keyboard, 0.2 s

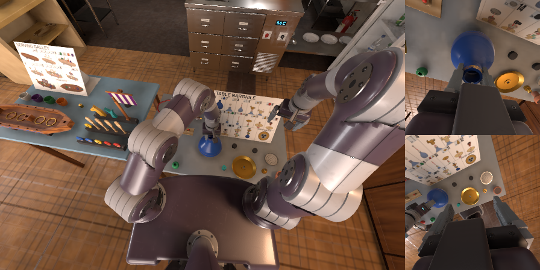R 333 534 356, 5 99 13, 92 0 -40, 94. L 48 783 421, 1 100 0, 100 -1 -4, 41. Base. Camera 930, 0 87 49, 100 0 0

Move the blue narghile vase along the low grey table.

L> f2 x10
